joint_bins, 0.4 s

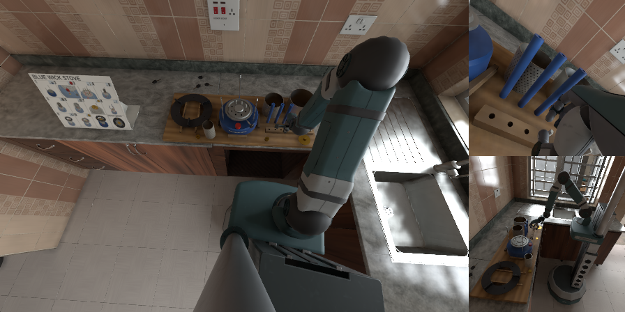R joints 2 39 130 -29 6, 535 6 89, 7 6 -100, 99 -11 6, 8, tips 17 30 106, 18 64 108, 6 43 74. Torso joints 784. Base. Head 12 67. Camera -3 185 831, 38 8 -92, 20 -98 0

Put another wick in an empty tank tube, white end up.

134 143 118 124 127 22 128 128 128 128 128 128 128 128 128 128 128 128 128 128 128
